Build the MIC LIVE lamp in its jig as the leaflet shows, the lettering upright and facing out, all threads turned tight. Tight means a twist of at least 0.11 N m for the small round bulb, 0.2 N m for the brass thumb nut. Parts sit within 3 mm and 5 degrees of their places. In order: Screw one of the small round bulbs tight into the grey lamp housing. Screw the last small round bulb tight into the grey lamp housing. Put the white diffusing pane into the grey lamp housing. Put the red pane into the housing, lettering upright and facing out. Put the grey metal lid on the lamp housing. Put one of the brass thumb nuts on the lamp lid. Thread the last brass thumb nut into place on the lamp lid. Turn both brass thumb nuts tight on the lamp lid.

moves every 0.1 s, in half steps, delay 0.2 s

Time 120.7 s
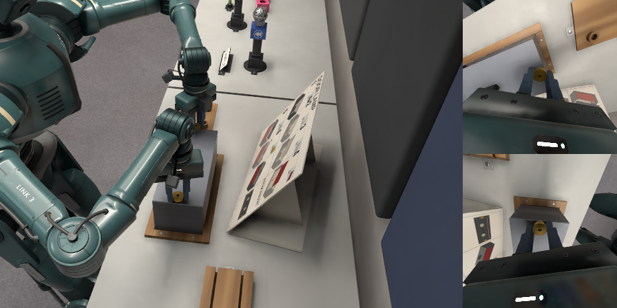C542 R481701427499600499400499492026e445662365 L487702493500600500574500568024e465638565

hold
hold
R500500500500500500500
hold
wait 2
R500500500500500500510 L500500500500500500510
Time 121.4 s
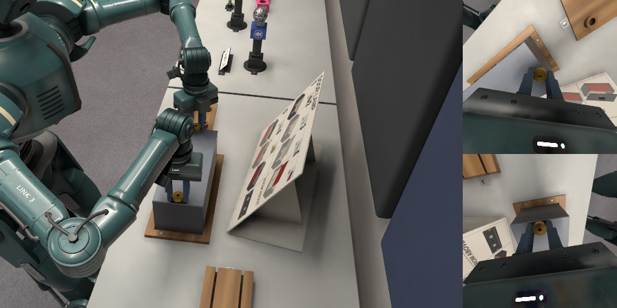C542 R481701427499600499400499504026e445662365 L487702493500600500581500559024e465638565

R500500500500500500508
hold
hold
R500500500500498500500 L500500500500498500500
R502500500500476500500 L500500500500478500500
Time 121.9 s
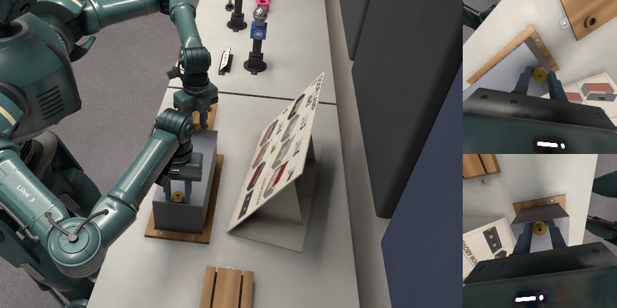C542 R481701427499600499400500504034e444662365 L487702493500600500581500559034e465638565

R502502500500448500500e502484496 L500500500500450500500
R500502500500422500500e501472492 L500500500500422500500
R500500498500402500500 L500500500500400500500
R500500500500390500500 L500500500500390500500
R500500500500388500500 L500502500500388500500
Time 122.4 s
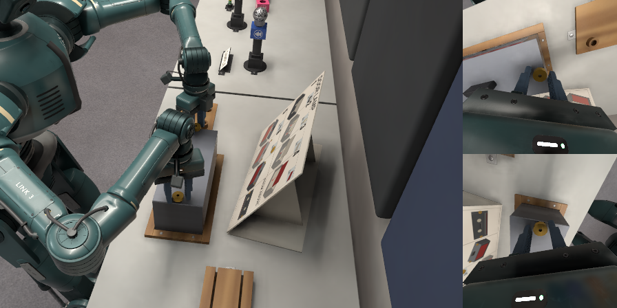C542 R481701427499600499418499443034e445658364 L487702493500600500529500596034e465638565

R500500500500388500500 L500500500500388500500e500498500
R500500500500388500500 L500500500500388500500
R500500500500388500500 L500500500498388500500
R500500500500388500500 L500500500498388500500e498494502
R500500500500388500500 L500500500500388500500
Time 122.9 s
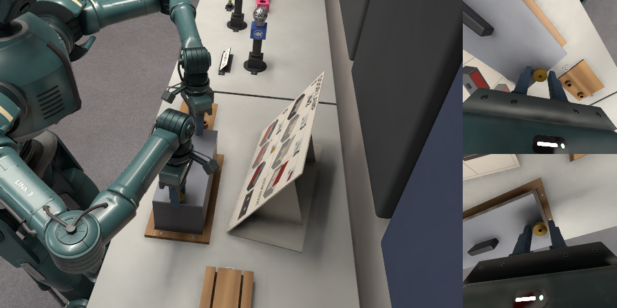C542 R481701427500600499498499400034e445657363 L487702493500600500440500580034e465638565

R500500498500388502500 L500500500500388500500
R500500498500388502500 L500500500500388500500
R500500500502388500500 L500500500500388500500e500492498
R500500502502388500500 L500500500500390500500
R500500500500388500500 L500498500500390500500
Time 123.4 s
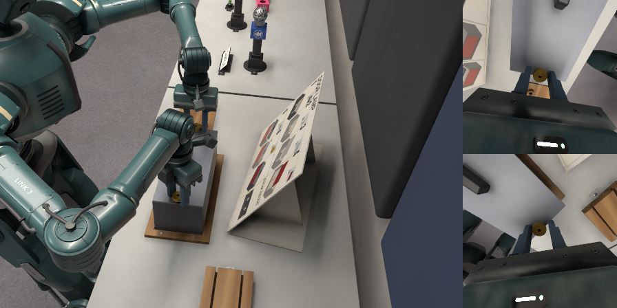C542 R481701427500600499586500448034e445655363 L487702493500600500401500488034e465637564

R500500500500388500500 L500500500500388500500
R500500500500388500500 L500502500500388500500
R500500500500388500500 L500500500500388500500
R500500500500388502500 L500500500500388500500e500490498
R500500500500388502500 L500500500500388500500
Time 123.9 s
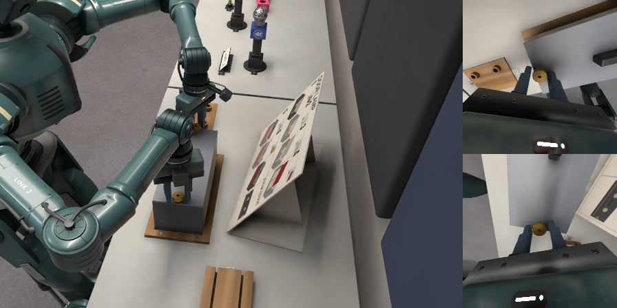C542 R481701427500600499588500548034e445654363 L487702493500600500460500409034e465637564

R500500500500388500500e500490498 L500500500500388500500
R500500500500388500500 L500500500500388500500
R500500500500388500500 L500500500500388500500
R500500500500390502500 L500500500500388500500
R500500500500390502500 L500500500500390500500
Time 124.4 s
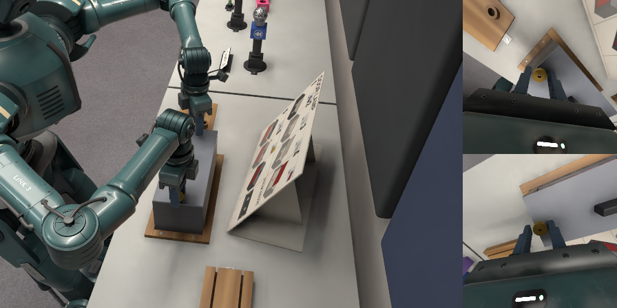C542 R481701427500600499492501600034e445652363 L487702493500600500567500426034e465635564

R500500500500404500500 L500500500500406500500
R500500500502424500466 L500500500500424500466
R500500500500456500500 L500500500500454500500e498490502
R500500500500484500500
L500500500500498500500
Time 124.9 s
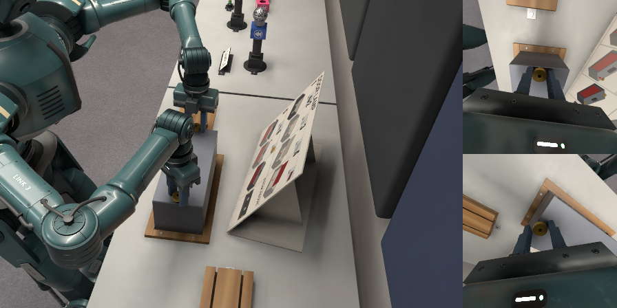C542 R481701427500600499432500573034e445652363 L487702493500600500599500484024e465635564

hold
hold
R502500500500502500500 L500500500500502500500
R502500500500522500500 L500500500500522500500
R502500500500550500500 L500500500500550500500
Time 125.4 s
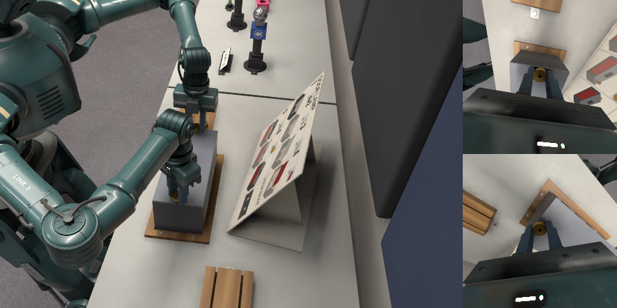C542 R481701427499600499433500574026e445652363 L487702493500600500598500482024e465634564

R502500500500580500500 L500500500500578500500
R502500500500600500500 L500500500500600500500
R502500500498610500500e500498498 L500500500500610500500
R502500500498614500500 L500500500500612500500
R502500500498614498500 L500500500500612500500e500500500
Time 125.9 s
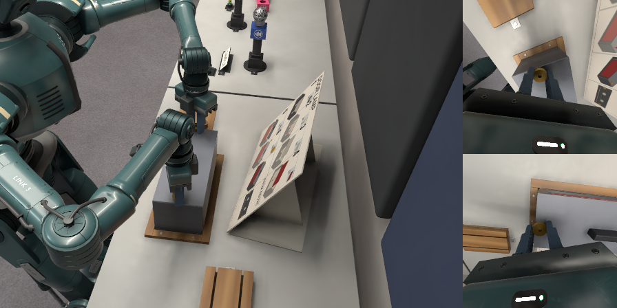C542 R481701427499600500509501600026e445652363 L487702493500600500553500415024e465636564

R502500500498612498500 L500500500500612500500
R502500500498614500500 L500500500500614500500
R502500500500614500500 L500500500500612500500
R502500500500614500500 L500500500500612500500e500500500
R500500500498614500500 L500500500500612500500
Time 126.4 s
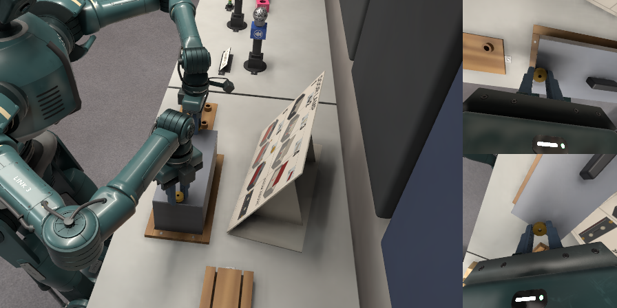C542 R481701427499600500591501542026e445653363 L487702493500600500454500411024e465637564

R502500500498614500500 L500500500500612500500
R502500500498612500500 L500500500500612500500
R502500500500612500500 L500500500500612500500e500500500
R502500500500612498500 L500500500500612500500
R502500500498612498500 L500500500500612500500
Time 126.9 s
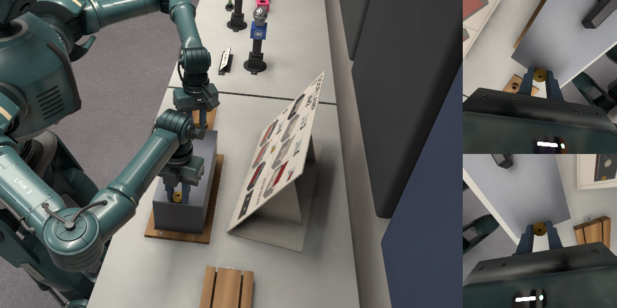C542 R481701427499600500582500442026e445655363 L487702493500600500400500496024e465637565

R502500500500612500500 L500500500500612500500
R502500500500612500500e500500500 L500500500500612500500e500498498
R502500500498612498500 L500500500500612500500
R502500500498612498500 L500500500500612500500
R502500500498612500500 L500500500500612500500
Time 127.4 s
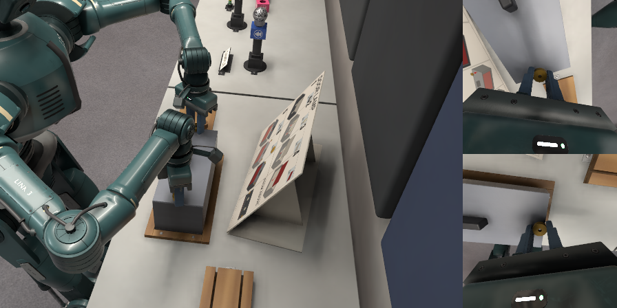C542 R481701427499600499491499400026e445656363 L487702493500600500446500584024e465638565

R502500500498612500500 L500500500500612500500
R502500500498612500500 L500500500500612500500e500496500
R502500500498612500500 L500500500500612500500
R502500500498612500500 L500500500500612500500
R502500500498596500500 L500500500500596500500
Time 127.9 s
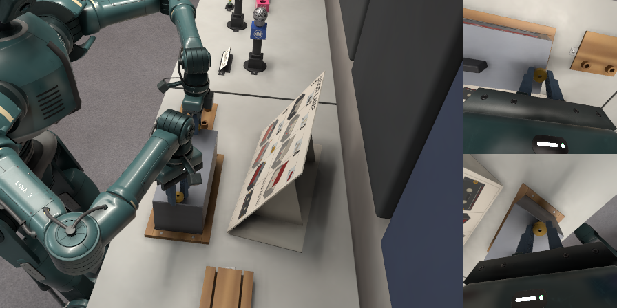C542 R481701427499600500415499448026e445658364 L487702493500600500536500593024e465638565

R502500500498576500500 L500500500500574500500
R502500500500546500500 L500500500500546500500
R502500500500518500500
hold
hold
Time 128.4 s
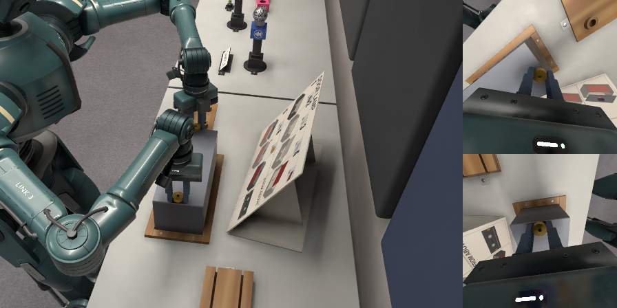C542 R481701427499600499400499503026e445660364 L487702493500600500581500559024e465639565

R502500500500500500510 L500500500500500500510
R502500500500500500508
R500500500
hold
R498500500500488500500 L500500500500490500500
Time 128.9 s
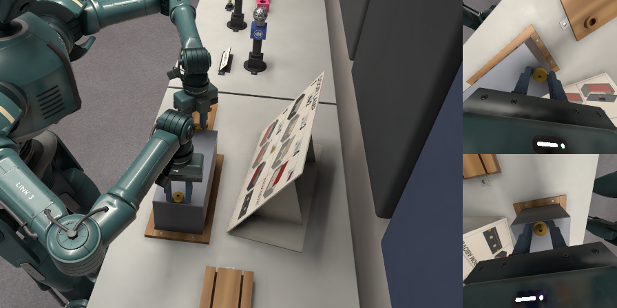C542 R481701427499600499400499504034e445660364 L487702493500600500581500559034e465639565

R500500500500464500500 L500500500500464500500
R500500500500436500500 L500500500500436500500e500490498
R500500500500410500500 L500500500500410500500
R500500500500394500500 L500498500500394500500
R500498500500388500500e499482494 L500500500500388500500
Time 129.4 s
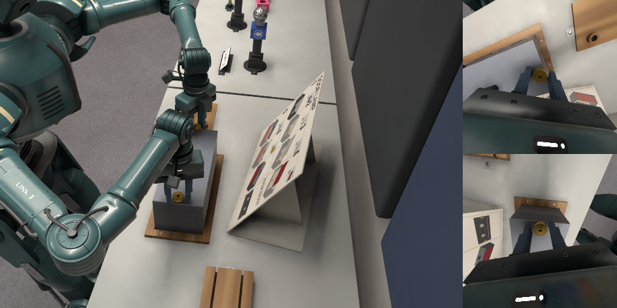C542 R481701427499600499408499460034e445659364 L487702493500600500548500588034e465638565

R500500500500388500500 L500500500500388500500
R500500500500388500500 L500500500500388500500
R500500500500388500500 L500500500500388500500
R500500500500388502500 L500500500500388500500
R500500500500388502500 L500500500500388500500e500496500
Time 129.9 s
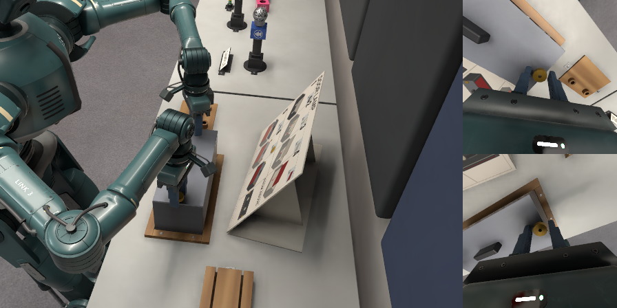C542 R481701427500600499498499400034e445656363 L487702493500600500441499580034e465638564

R500500500502386500500 L500500500500386500500
R500500500502386500500 L500500500500388500500
R500500500500388500500 L500500500500388500500
R500500500500388500500 L502500500500388500500e500490498
R500500500500388500500 L500500500500388500500
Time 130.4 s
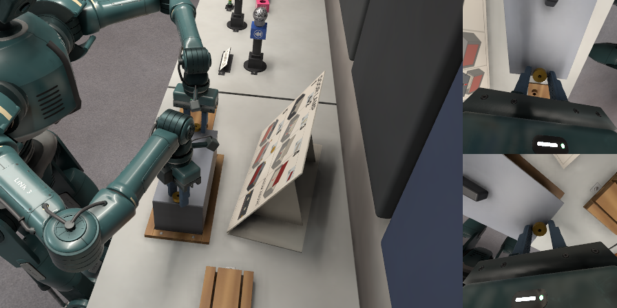C542 R481701427500600499580500440034e445655363 L487702493500600500400500499034e465638565

R500500498500388500500 L500500500500388498500
R500500500500390500500 L500500500500388500500
R500500500500388502500 L500500500500388500500
R500500500500388502500 L500500500500388500500
R500500500502390500500 L500500500500390500500e500492498
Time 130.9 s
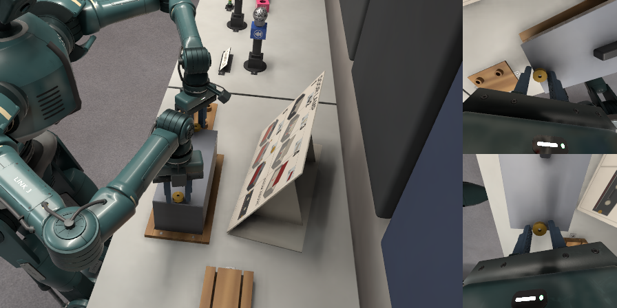C542 R481701427499600499588501548034e445654363 L487702493500600500460500408034e465637564

R500500500502388500500 L500500500500388500500
R500500500500386500500 L500500500500388500500
R500500500500388500500 L500500500500388500500
R498500500500388500500 L500500500500388500500
R500500500500390500500 L500500500500388500500
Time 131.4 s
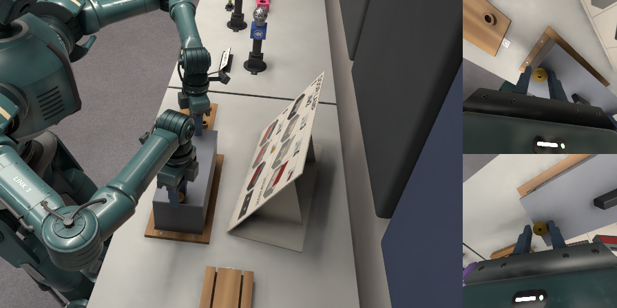C542 R481701427500600500513500599034e445653362 L487702493500600500550500414034e465636564

R500500500500396500500 L500500500500396500500e500494500
R500500500500412500500 L500500500500414500500
R500500500500438500466 L500500498500438500466
R500500500500470500500 L500500500500468500500
hold
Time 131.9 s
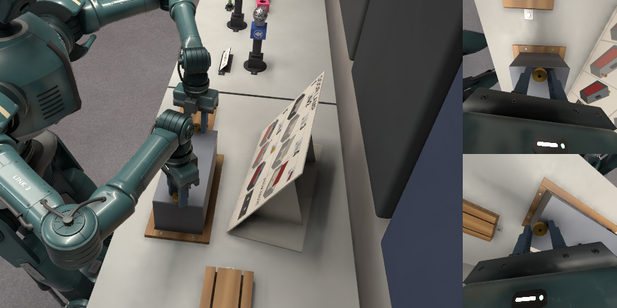C542 R481701427500600500434500575032e445652362 L487702493500600500598500480032e465635564

hold
R500500500500510500500 L500500500500512500500
R500500500498536500500 L500500500500536500500
R500500500498564500500 L500500500500564500500
R502500500500590500500e500498500 L500500500500590500500e500496498
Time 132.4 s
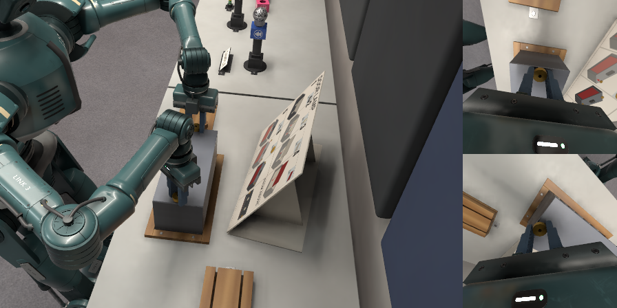C542 R481701427500600499440500580026e445652362 L487702493500600500596500473024e465636564

R502500500500604500500 L500500500500606500500
R502500500500612500500 L500500500500612500500
R502500500498614500500 L502500500500612500500
R502500500498612500500 L502500500500612500500
R502500500498612498500 L502500500500612500500
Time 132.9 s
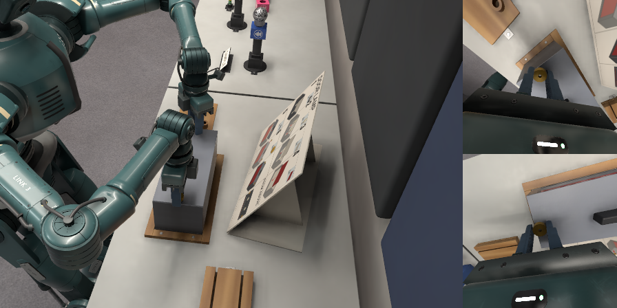C542 R481701427499600500531501595026e445653363 L487702493500600500534500406024e465636564

R502500500498612498500 L502500500500612500500e500498500
R502500500500612500500 L502500500500612500500
R502500500500612500500 L502500500500612500500
R502500500500612500500 L502500500500610500500
R500500500498612500500e500498500 L502500500500612500500e500498498
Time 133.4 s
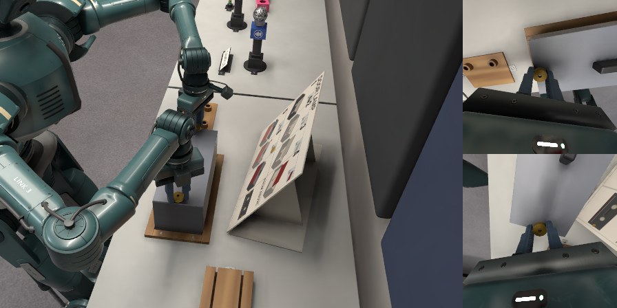C542 R481701427499600500599501511026e445654363 L487702493500600500428500430024e465637565

R500500500498610500500 L502500498500612500500
R500500500500612500500 L502500498500612500500
R500500500500612500500 L500500498500612500500
R500500500500612500500 L500500498500612500500
R500500500500612500500 L500500498500612500500e500498500
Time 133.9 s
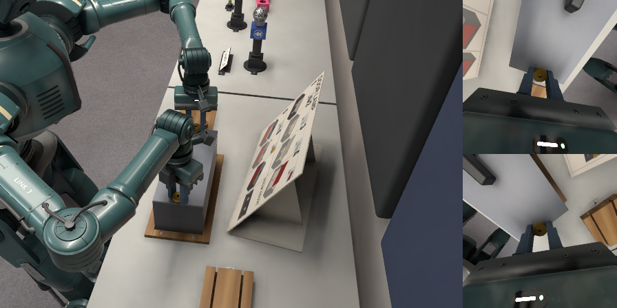C542 R481701427499600500560500420026e445655363 L487702493500600500404500527024e465638565

R500500500498612500500 L500500498500612500500
R500500500498612500500 L500500498500614500500
R500500500498614500500 L500500498500614500500
R500500500498614500500 L500500498500612500500e500496500
R500500500498612500500e502500504 L500500498500612500500
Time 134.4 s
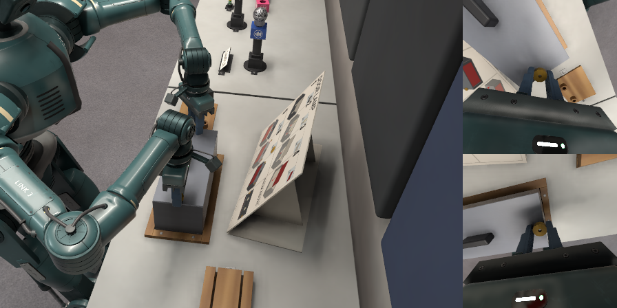C542 R481701427499600500470499404026e445658363 L487702493500600500465500594024e465639565

R500500500498610500500 L500500500500612500500
R500500500498612500500 L500500500500612500500
R500500500498606500500 L500500500500604500500
R500500500500586500500 L500500500500588500500
R500500500500562500500 L500500500500562500500
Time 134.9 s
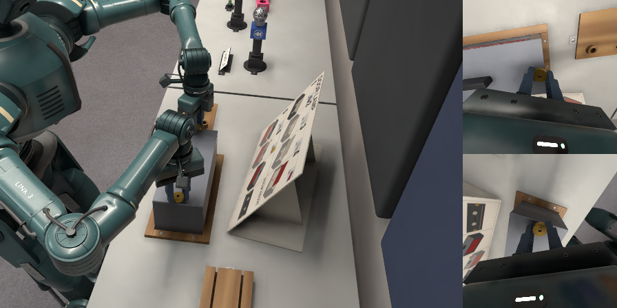C542 R481701427500600499401500483026e445659364 L487702493500600500567500574024e465639564

R500500500500530500500 L500500500500530500500
R500500500500508500500
hold
hold
R500500500500500500510 L500500500500500500510
R500500500500500500508
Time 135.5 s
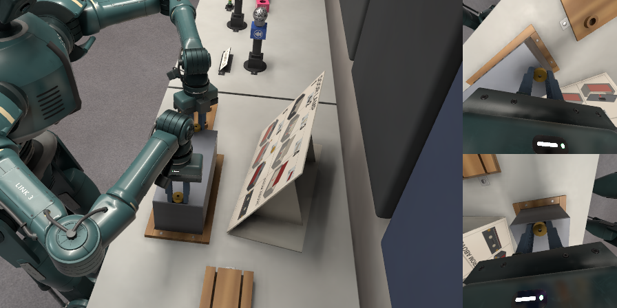C542 R481701427500600499400500503026e445660364 L487702493500600500581500559024e465639565

hold
hold
R500500500500490500500 L500500500500490500500
R500500500500464500500 L500500500500464500500
R500500500500436500500 L500500500500436500500
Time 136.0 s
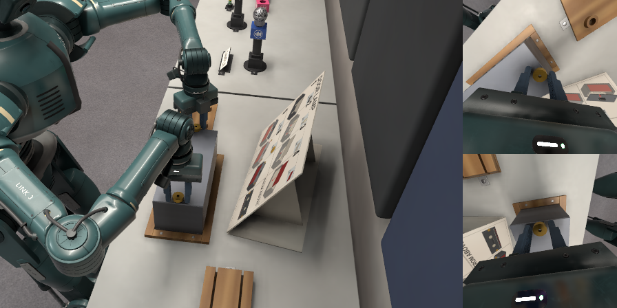C542 R481701427500600499400500500034e445660364 L487702493500600500579500561034e465639565

R500500500500410500500 L500500500500410500500e500496500
R500500500500396500500 L500500500500394500500
R502500500500390500500 L500498500500388500500
R500500500500388500500 L500500500498390500500e498496502
R500500500500386500500 L500500500498388500500
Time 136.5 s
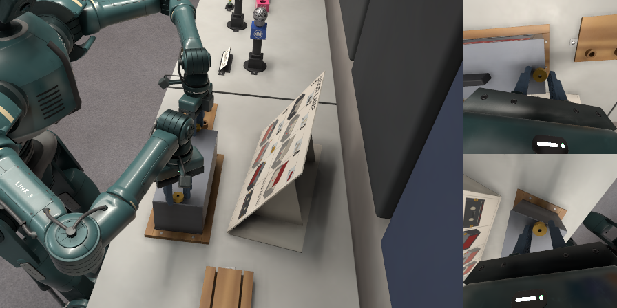C542 R481701427500600499424499435034e445658363 L487702493500600501519499598034e465639564

R500500500500388500500 L500500500500388500500
R500498500500388500500 L498500500500388500500
R500500500500390500500 L500500500500388500500e500496500
R500500500500388500500 L500500500500388500500
R500500500500388502500 L500500500500388500500
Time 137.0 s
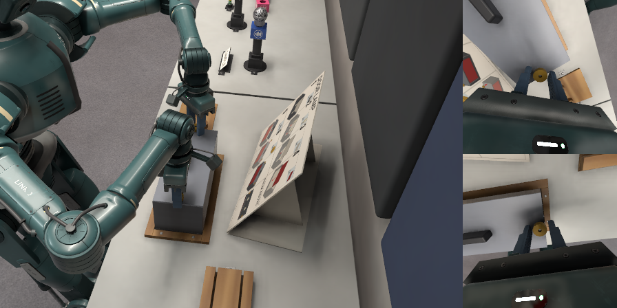C542 R481701427500600499529499404034e445656363 L487702493500600500418500558034e465638565

R500500500500388502500 L500502500500388500500e500498500
R500500500502388500500 L500500500500388500500
R500500500502388500500 L500500500500390500500
R500500500500388500500 L500500500500388500500e498492502
R500500500500388500500 L500500500500388500500
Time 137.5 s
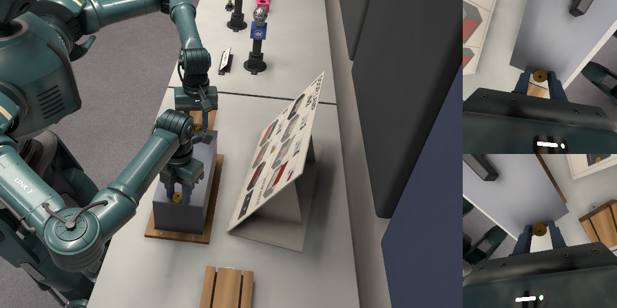C542 R481701427500600499597500477034e445655363 L487702493500600500409500459034e465638564

R500500500500388500500 L500498500500388500500
R500500500500388500500 L500498500500388500500
R500500500500388500500e502488502 L500500500500386500500
R500500500500388502500 L500502500500388500500
R500500500500388502500 L500502500500388500500
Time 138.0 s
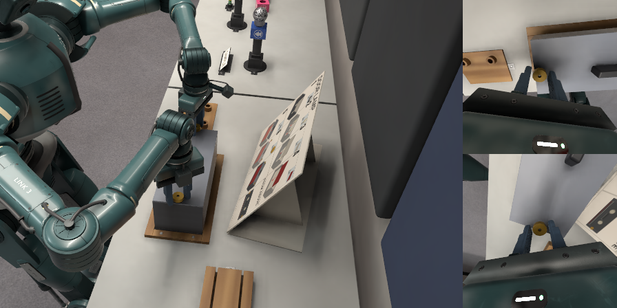C542 R481702427500600499576501565034e445653363 L487702493500600500479500402034e465637564

R500500500500388500500 L500500500500388500500e500492498
R500500500500388500500 L500498500500388500500
R500500500500388500500 L500498500500390500500
R500500500500396502500 L500500500500396500500
R500500500500412502500 L500500500500412500500
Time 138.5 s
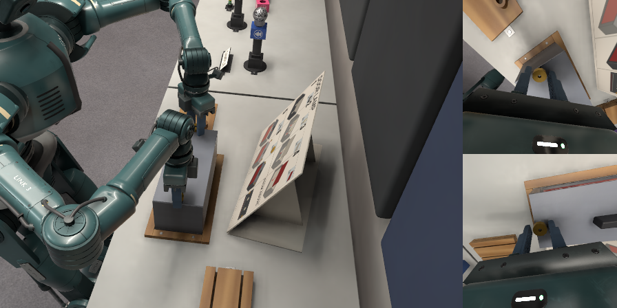C542 R481701427500600499472501596034e445652363 L487702493500600500580500441034e465636564

R500500500500438500466 L500500500500438500466
R500500500500470500500 L500500500500470500500
R500500500500492500500 L500500500500492500500
hold
R500500500500510500500 L500500500500510500500
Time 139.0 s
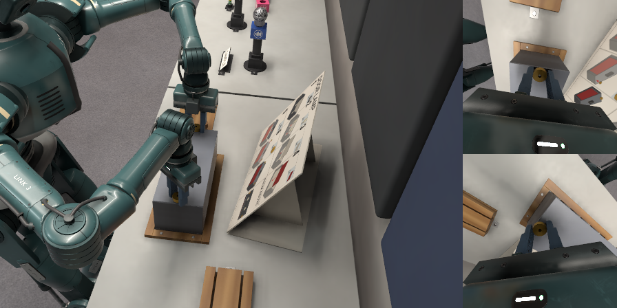C542 R481701427499600499431500573026e445652363 L487702493500600500599500484024e465636564

R500500500500536500500 L500500500500536500500
R500500500500566500500 L500500500500566500500e500496500
R500500500500590500500 L500500500500590500500
R500500500500606498500 L500500500500606500500
R500500500500612498500 L500500500500610500500
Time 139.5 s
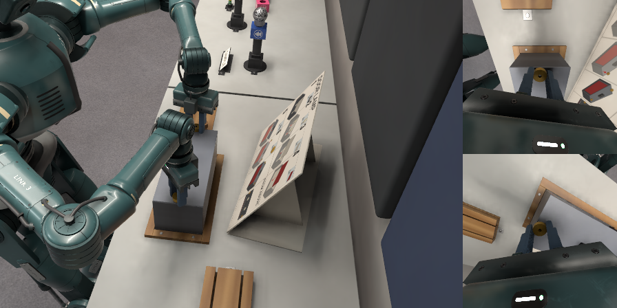C542 R481701427499600499460500592026e445652363 L487702493500600500588500452024e465635564

R500500500500612500500 L500500500500612500500
R500500500500612500500e500498500 L500500500500612500500e500500500
R500500500500612500500 L500500500500612500500
R500500500498612500500 L500500500500612500500
R500500500498612500500 L500500500500612500500
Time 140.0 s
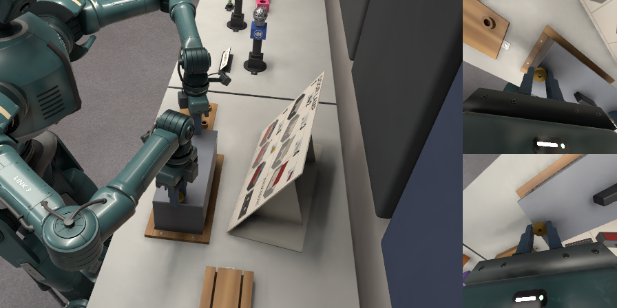C542 R481701427500600500566501575026e445653362 L487702493500600500493500400024e465637564

R500500500500612500500 L500500500500612500500e500500500
R500500500500612500500 L500500500500614500500
R500500500500612500500 L500500500500612500500
R500500500498612500500 L500500500500612500500
R500500500498612500500 L500500500500612500500e500496498
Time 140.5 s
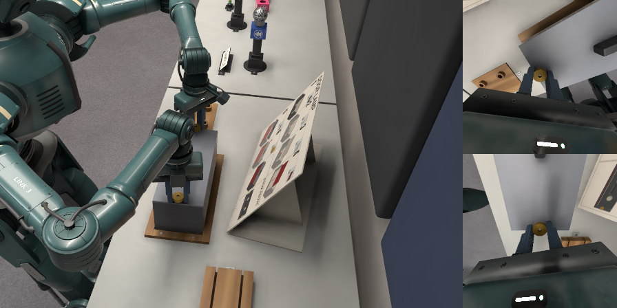C542 R481702427500600500598500480026e445655363 L487702493500600500410500456024e465638565

R500500500500612500500e500502500 L500500500500612500500
R500500500500612500500 L500500500500612500500
R500500500500612500500 L500500500500612500500
R502500500500612500500 L500500500500612500500
R502500500498612500500 L500500500500612500500
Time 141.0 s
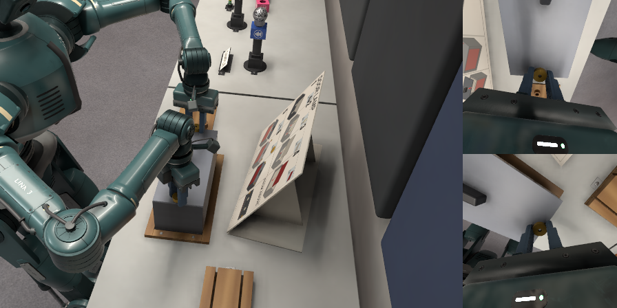C542 R481702427499600499542500409026e445656363 L487702493500600500411500546024e465638565

R502500500498612500500 L500500500500612500500
R502500500498612498500 L500500500500612500500e500498500
R502500500498612498500 L500500500500612500500
R502500500498612500500 L500500500500612500500
R502500500500612500500 L500500500500612500500
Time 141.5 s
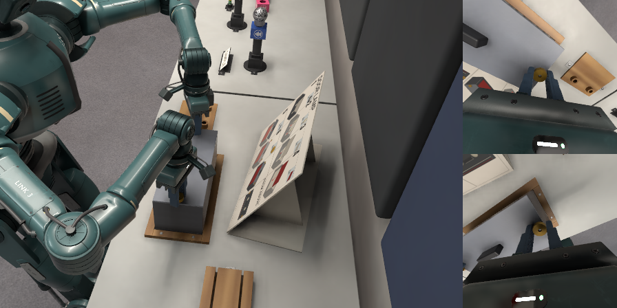C542 R481702427500600500443499418026e445658363 L487702493500600500495500600024e465638565

R502500500500606500500 L500500500500604500500
R502500500498588500500 L500500500500588500500e500496500
R502500500498562500500 L500500500500562500500
R502500500500532500500 L500500500500532500500
hold
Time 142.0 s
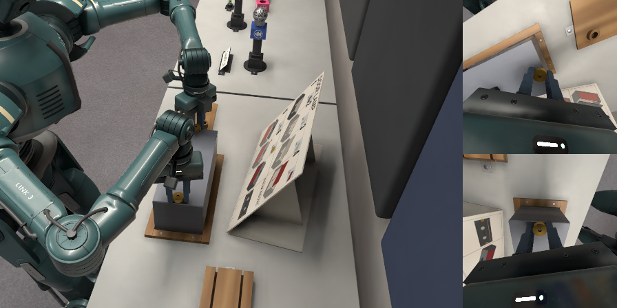C542 R481702427499600499400499499026e445660364 L487702493500600500579500562024e465639565

hold
R502500500500500500510 L500500500500500500510
R502500500500500500508
R500500500500498500500
hold
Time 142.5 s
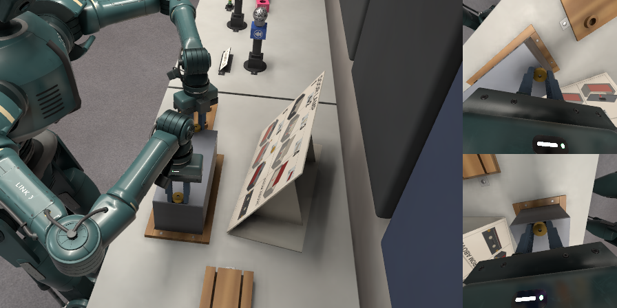C542 R481702427500600499400500504034e445660364 L487702493500600500581500558034e465639565

R500500500500498500500 L500500500500498500500
R500500500500480500500 L500500500500478500500
R500500500500454500500 L500500500500452500500
R500500500500426500500 L500500500500428500500
R500500500500408500500 L500500500500410500500
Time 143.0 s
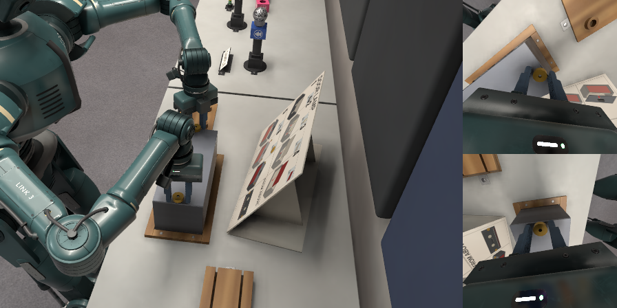C542 R481702427500600499400500493034e445660364 L487702493500600500574500567034e465639565

R500500500500400500500 L500500500500398500500e500494498
R500500500500396500500e502486496 L500500500500396500500
R500498500500396502500 L500500500500396500500
R500498500500396500500 L500500500500396500500
R500502500500396500500 L500502500500396500500
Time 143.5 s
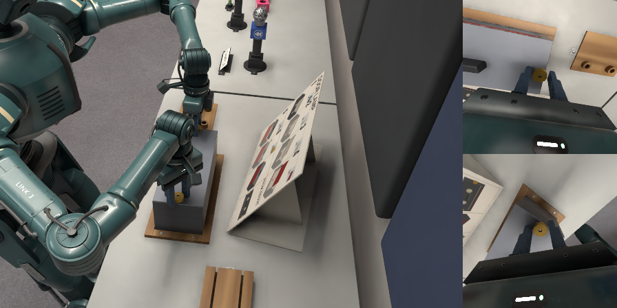C542 R481701427499600499450499414034e445657363 L487702493500600500487500599034e465638564

R500500498500398500500 L500500500500398500500
R500500500500398502500 L500500500500398500500
R498500500500396502500 L500500500500396500500e500496500
R500500500502396500500 L500500500500396500500
R500500500502396500500 L500500500500396500500
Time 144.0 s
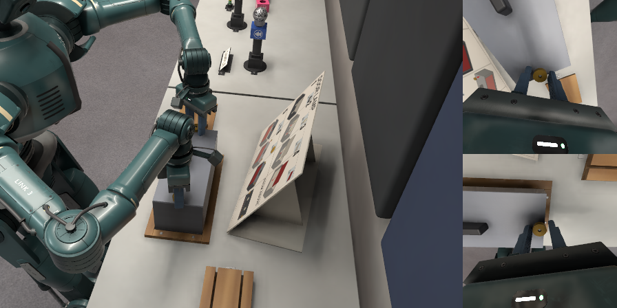C542 R481702427499600499534499406034e445656363 L487702493500600500416500554034e465638564

R500500500500398500500 L500500500500398500500
R500500500500396500500 L500500500500398500500e498492502
R500500500500396500500 L500500500500396500500
R500500500500396500500 L500500500500396500500
R500500500500396500500 L500500500500396500500
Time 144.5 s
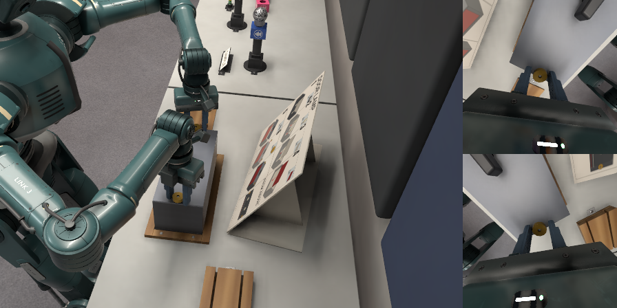C542 R481702427500600499597500475034e445655363 L487703493500600500408500461034e465637564

R500500500500398502500 L500500500500398500500
R500500500500412502500 L500500500500412500500
R500500500500430500466 L500500500500430500466
R500500500500458500500 L500500500500458500500
R500500500 L500500500500484500500
